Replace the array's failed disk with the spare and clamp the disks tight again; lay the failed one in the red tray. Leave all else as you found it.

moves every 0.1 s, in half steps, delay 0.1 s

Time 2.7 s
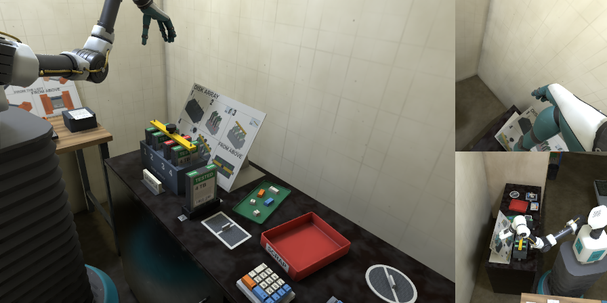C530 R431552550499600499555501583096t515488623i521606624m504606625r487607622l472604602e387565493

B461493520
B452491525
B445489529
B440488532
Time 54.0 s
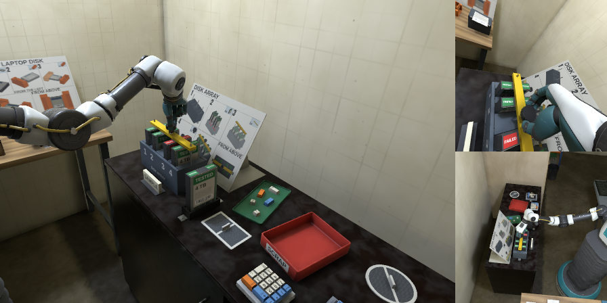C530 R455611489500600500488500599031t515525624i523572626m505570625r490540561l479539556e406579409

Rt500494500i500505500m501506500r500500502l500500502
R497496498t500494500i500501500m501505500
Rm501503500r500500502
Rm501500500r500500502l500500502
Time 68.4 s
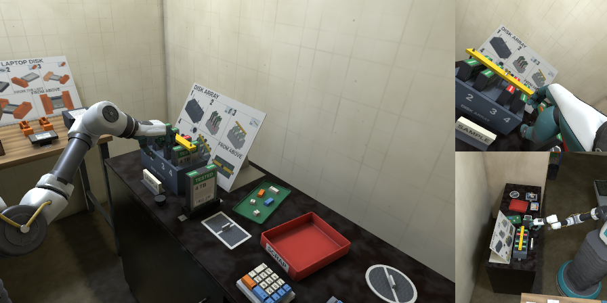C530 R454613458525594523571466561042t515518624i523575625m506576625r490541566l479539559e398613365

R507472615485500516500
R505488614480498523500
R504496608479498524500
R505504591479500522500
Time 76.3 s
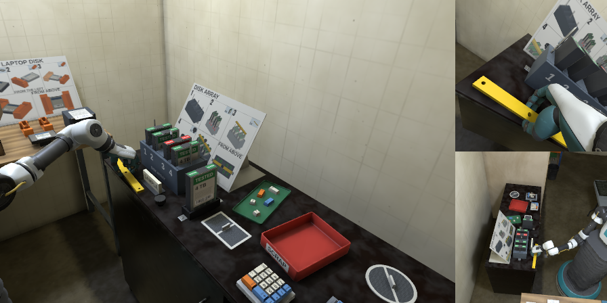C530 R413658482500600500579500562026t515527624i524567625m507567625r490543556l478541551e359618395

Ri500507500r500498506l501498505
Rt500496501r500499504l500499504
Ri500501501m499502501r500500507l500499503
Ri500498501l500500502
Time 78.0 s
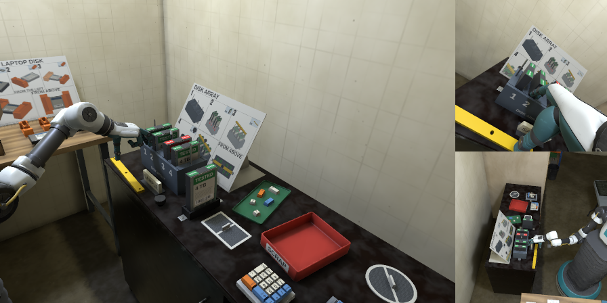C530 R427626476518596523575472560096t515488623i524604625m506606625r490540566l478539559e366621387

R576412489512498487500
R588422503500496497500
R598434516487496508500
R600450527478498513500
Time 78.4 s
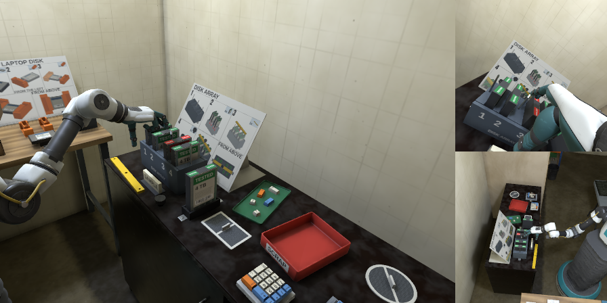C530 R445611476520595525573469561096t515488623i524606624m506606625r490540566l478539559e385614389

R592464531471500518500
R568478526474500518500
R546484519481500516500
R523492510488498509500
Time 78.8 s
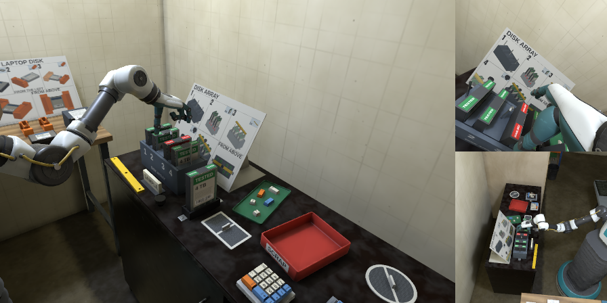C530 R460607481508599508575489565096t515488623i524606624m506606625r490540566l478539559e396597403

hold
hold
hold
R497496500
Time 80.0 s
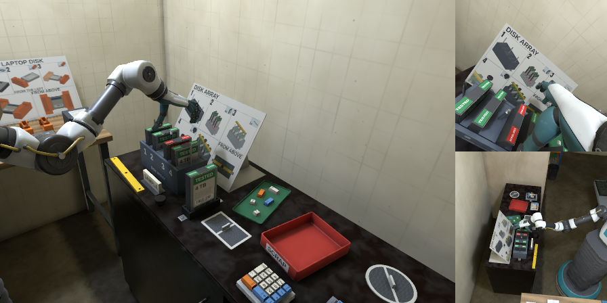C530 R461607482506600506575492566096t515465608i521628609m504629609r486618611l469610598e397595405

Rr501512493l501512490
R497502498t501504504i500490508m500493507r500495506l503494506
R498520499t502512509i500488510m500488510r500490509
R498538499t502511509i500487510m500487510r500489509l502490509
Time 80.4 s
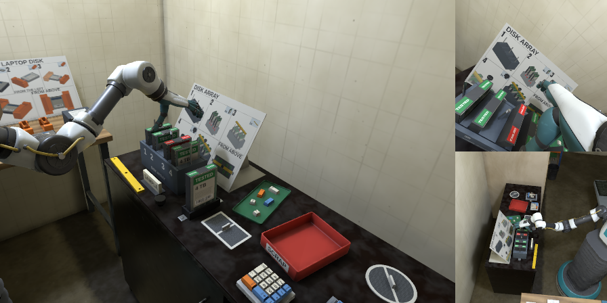C530 R461608482506600506575491566096t514468611i521622614m504624614r487623612l472615594e397596404

R498546499t501510507m500488508r500492506l500495504
R498542499t500506504i500493504m500494504r500495504
R498536499t500504502m500496502r500495503
R497532500t500504502m500498501
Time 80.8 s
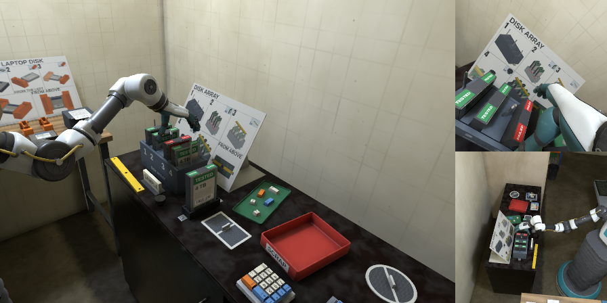C530 R461618482506600506575492566096t515479619i521612620m504613622r487614618l472609599e396599402

R496530499t500502501i500497502m500497501
R497528498t500510502i500491503m500494501
R498516496t500499500i501500500m500501500
Rt500499500i500503499m500502500
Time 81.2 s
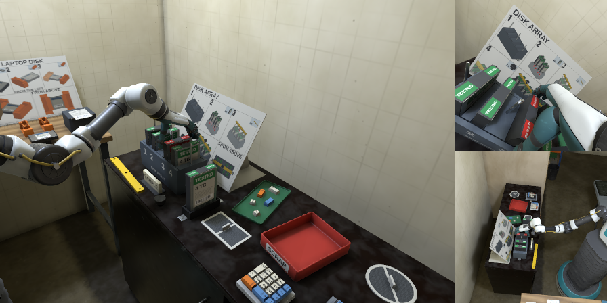C530 R461623482506600506575492566096t515486621i521607623m504609623r487613618l472609599e395600401

Ri500505498
Rt500504503i500495503m500493503r500493503l500491505
Rt500512504i500488504m500487502r500488503l500487507
Rt500512504i500487504m500488502r500488502
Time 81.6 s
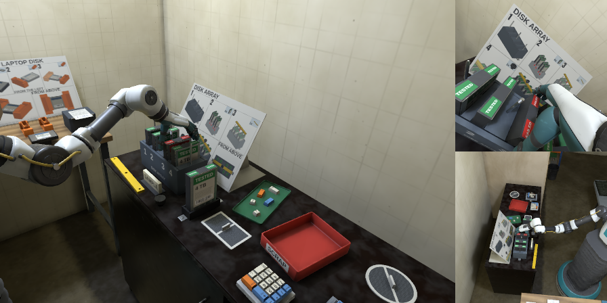C530 R461624482506600506575491566096t515487622i521607623m504605625r487606621l472599605e395600401

Rt500510502i499500500m500495501r500488501l500488504
Rt500506502i500498501r500499500l499506497
Rt500522503i499489503m500493501
Rt501537502i499478505m500487501l499512495
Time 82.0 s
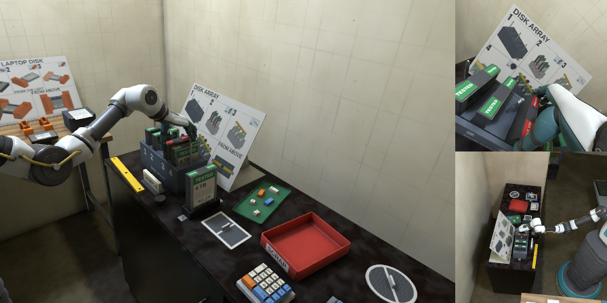C530 R461623482506600506575491566096t515490623i521607624m504604625r487599621l473594607e395601401

Rt501539502i499477505m500486501r500501500l499506497
Rt501542502i499472505m500481500r500495500l500499500
hold
hold
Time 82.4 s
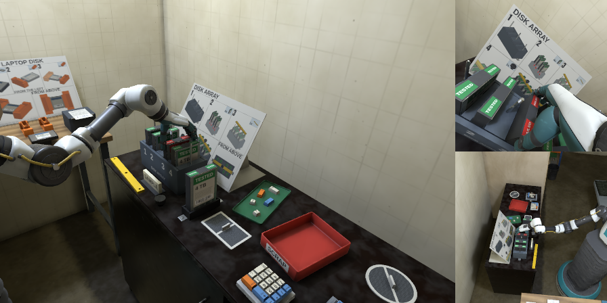C530 R461623481506600506575491566096t515492624i521606624m504604625r487596621l472597606e395600401

R499494502
R497476500
R497452500
R498420499
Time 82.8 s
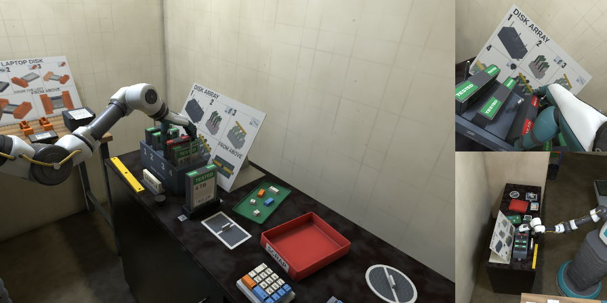C530 R461621482506600506575492566096t515492624i521606624m504604625r487595621l472596606e395600401

R497400498
R497390498
R496394499
R497400498500492497500
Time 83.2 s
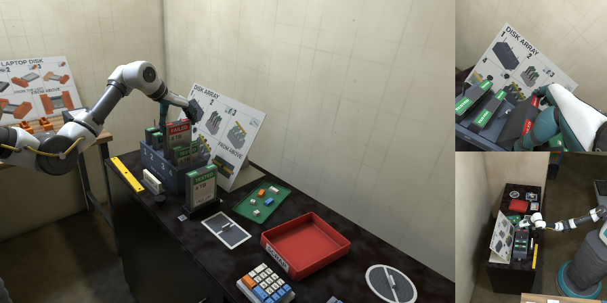C530 R461602482506600506575492566096t515492624i521606624m504604625r487595621l472596606e398593406

R496408499499482494500
R497416498502472491500t500542502i500472505
R497424498502466491500
R495430496502462491500
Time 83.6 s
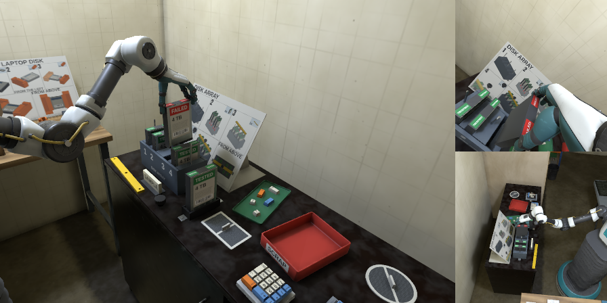C530 R461586482509599507562488578096t515492624i521606624m504604625r487595621l472596606e402587408

R492430497502462491500
R488436493503462490500
R483440490503462490500
R475448486502462491500
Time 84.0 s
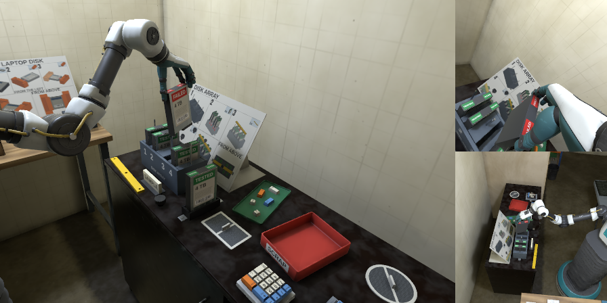C530 R460575481514598512538484591096t515492624i521606624m504604625r487595621l472596606e407582406

R470454483502464491500
R463460480502464491500
R460466477502464491500
R454472475502464491500
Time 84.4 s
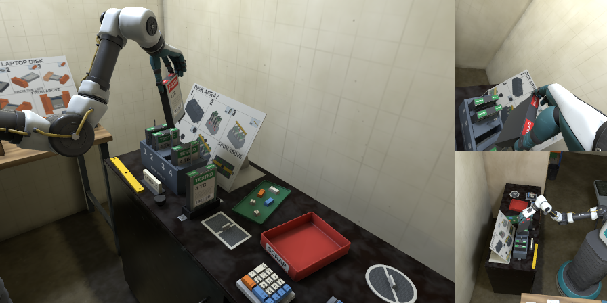C530 R454568478516597516513482597096t515492624i522606624m504604625r487595621l472596606e411581402

R454478475502466494500
R461484478501474496500
R472486484501482496500
R483490492501490498500
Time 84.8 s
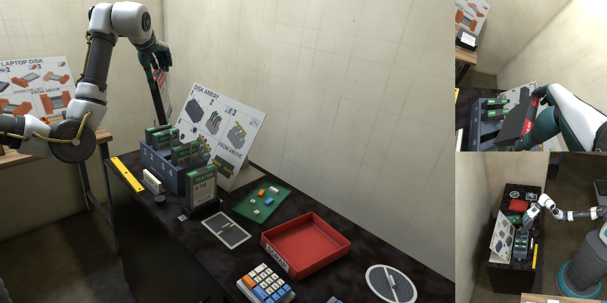C530 R447566474517597520494481598096t515492624i522606624m504604625r487595621l472596606e414582397

R491492496
hold
hold
hold
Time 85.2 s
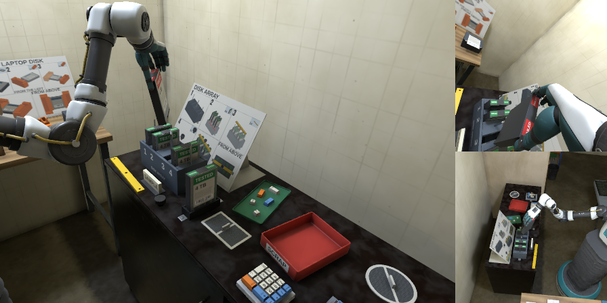C530 R446566474516597520492481598096t515492624i522606624m504604625r487595621l472596606e415582396

B500499499
B501495497
Rt500541502i499471505m500480500 B501488494
B501482491
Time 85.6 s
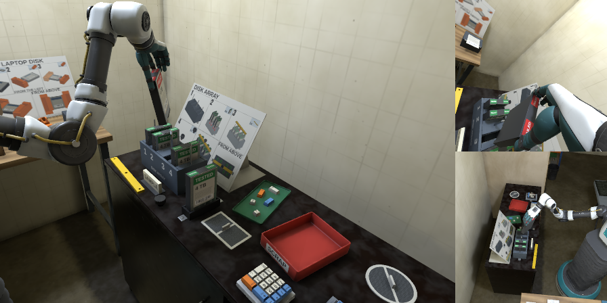C530 R448565472517597520493481598096t515492624i521606624m504604625r487595621l472596606e417582394

B502477488
B503471485
B503465482
B503461479
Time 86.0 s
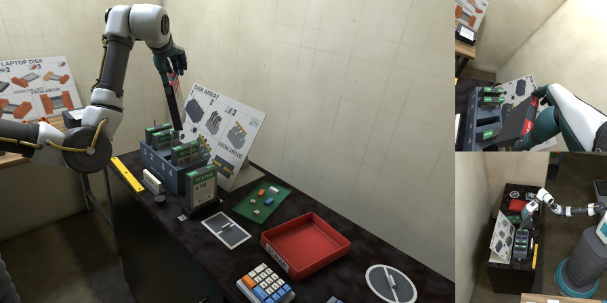C530 R466566463517597519497481598096t515492624i521606624m504604625r487595621l472596606e430582386

B503457477
B503454476
B503451474
B504448472
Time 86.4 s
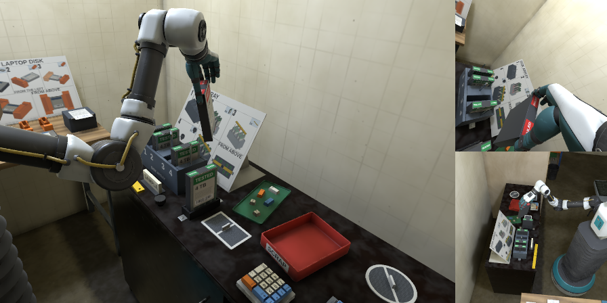C530 R492566445518597518504481598096t515492624i521606624m504604625r487595621l472596606e451582372

B504445471
B504444471
B504444470
B504444470
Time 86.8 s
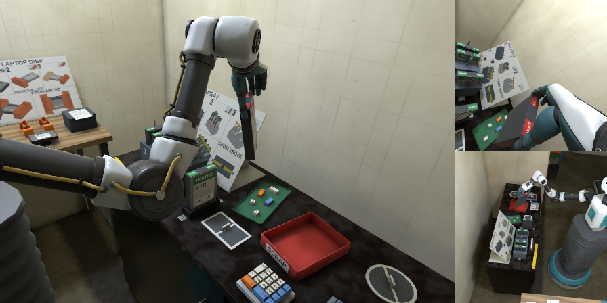C530 R522566422520597516513481597096t515492624i521606624m504604625r487595621l472596606e474582352

B503445471
Rt501540502 B503446471
B504448472
B504450474
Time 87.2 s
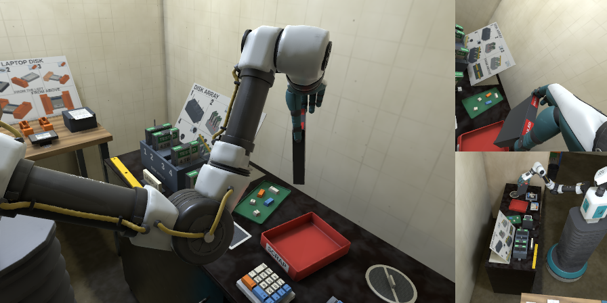C530 R548566396521597515522481596096t515492624i521606624m504604625r487595621l472596606e495582332

B503454476
B503458477
B503463480
B503467482
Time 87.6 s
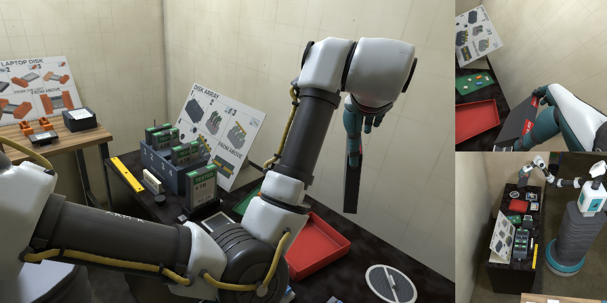C530 R568566375522597513528481594096t515492624i521606624m504604625r487595621l472596606e510582314

B502472485
B502477488
B501483492
B501489494
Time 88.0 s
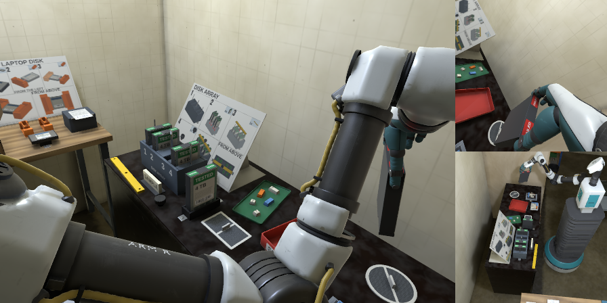C530 R578566362523597512532481593096t515492624i521606624m504603625r487595621l472596606e518582304

hold
hold
hold
hold
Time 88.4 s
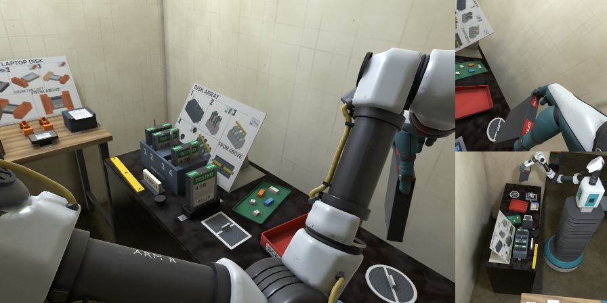C530 R578565362523597512532481593096t516492624i521606624m504603625r487595621l472596606e518582303

hold
hold
Rt499539502i499470505
hold
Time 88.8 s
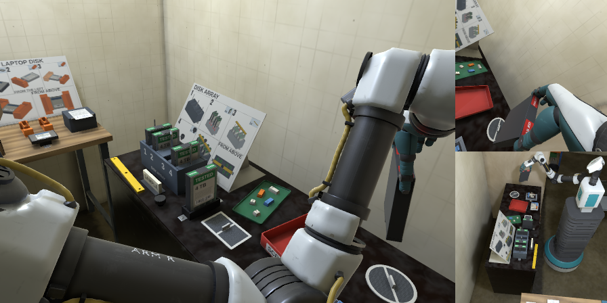C530 R579566361523597512532481593096t515492624i521606624m504603625r487595621l472596606e519582302

hold
hold
hold
R493504511498492498500
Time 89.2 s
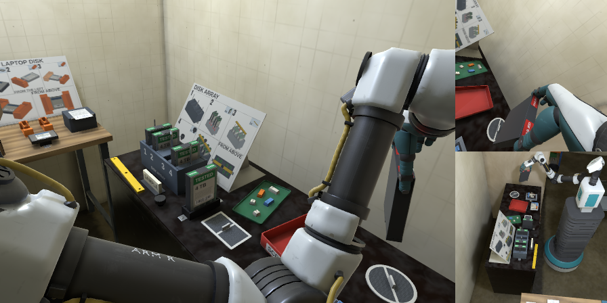C530 R579566361523597512532481593096t515491624i521606624m504603626r487595621l472596606e519582303

R490516524499484496500
R486530544497476493500
R483538556497470493500
R482544562496464491500
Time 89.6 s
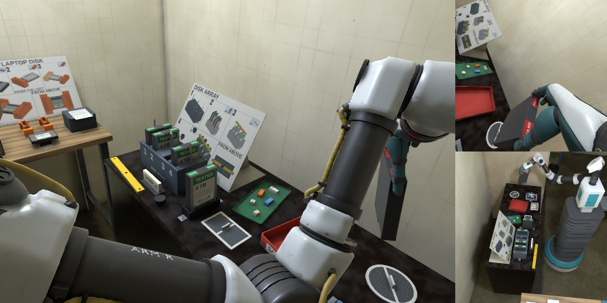C530 R577572369524596514517482597096t515491624i521605624m504603626r487595621l472596606e516585307

R482546562498462491500
R482546562498462491500
R482546560496464491500
R482546562496464491500
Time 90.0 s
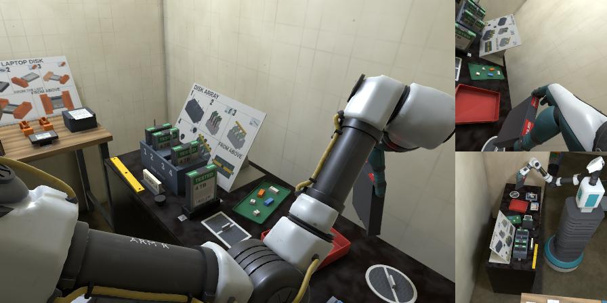C530 R575583381525595518491484598096t515491624i521605624m504603626r487595621l472596606e513587316

R482544562498464491500
R482546562498462491500
R482546562498462491500
R482544562496464491500
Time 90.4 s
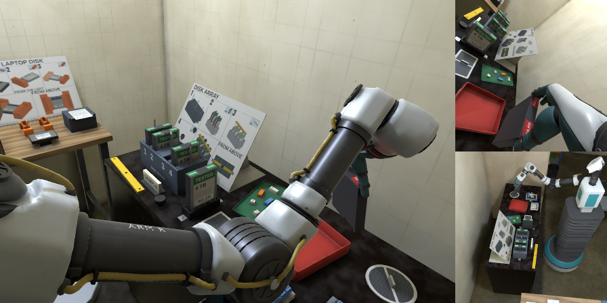C530 R572594394525594522465487593096t515491624i521606624m504603626r487595621l472596606e510584326

R483542558496466491500
R485540546498470491500
R489538532499478494500
R492534517
